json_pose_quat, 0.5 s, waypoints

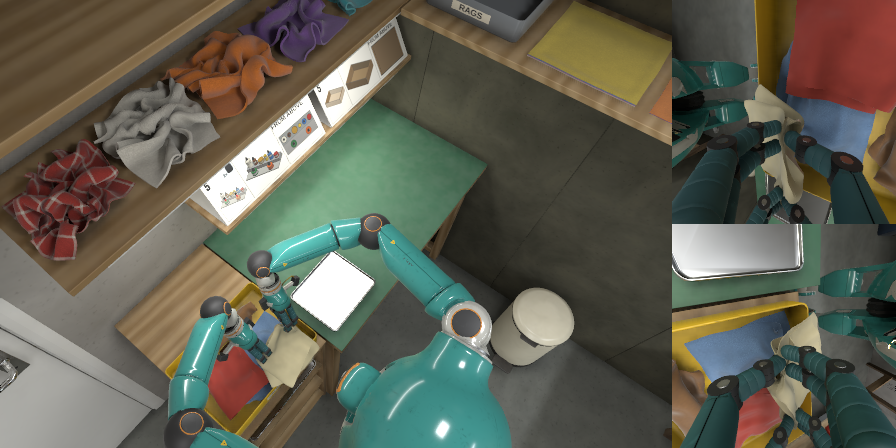R 433 -47 122, -40 14 -91, -91 7 41, 0, tips 0 -7 143, 12 5 145, -12 8 146. L 432 60 124, -40 -9 -91, 92 -2 -40, 1, tips 0 9 144, 12 -10 146, -12 -9 145. Base. Camera 67 224 1422, 30 -41 -86, -79 -62 1
{"right": {"position": [0.433, -0.047, 0.122], "rotation": [0.103, 0.653, -0.726, -0.191], "gripper": 0.000, "thumb": [0.000, -0.007, 0.143], "index": [0.012, 0.005, 0.145], "middle": [-0.012, 0.008, 0.146]}, "left": {"position": [0.432, 0.060, 0.124], "rotation": [0.114, -0.692, -0.691, 0.176], "gripper": 0.001, "thumb": [0.000, 0.009, 0.144], "index": [0.012, -0.010, 0.146], "middle": [-0.012, -0.009, 0.145]}, "base": [0.000, 0.000, 0.000]}

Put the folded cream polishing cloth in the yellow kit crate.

{"right": {"position": [0.465, -0.046, 0.125], "rotation": [0.092, 0.656, -0.727, -0.180], "thumb": [0.000, 0.007, 0.136], "index": [0.012, -0.004, 0.140], "middle": [-0.012, -0.004, 0.140]}, "left": {"position": [0.464, 0.060, 0.127], "rotation": [0.102, -0.695, -0.692, 0.166], "gripper": 0.000, "thumb": [0.000, -0.006, 0.137], "index": [0.012, 0.003, 0.141], "middle": [-0.012, 0.003, 0.140]}}
